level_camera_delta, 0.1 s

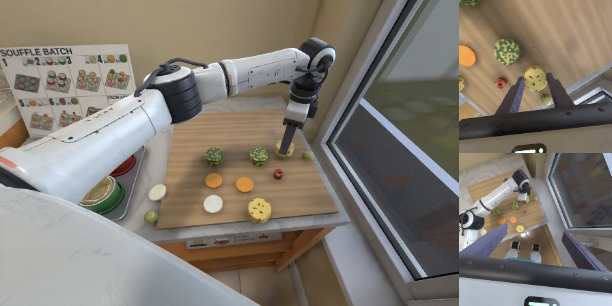R 163 -72 151, 14 94 31, 91 0 -42, 128. L 180 401 400, 0 100 0, 40 0 92, 53. Head 25 48. Camera 464, 0 74 67, 100 0 0

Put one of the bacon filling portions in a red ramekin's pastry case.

R500500499500500500500 L496461500500500500498 E499500
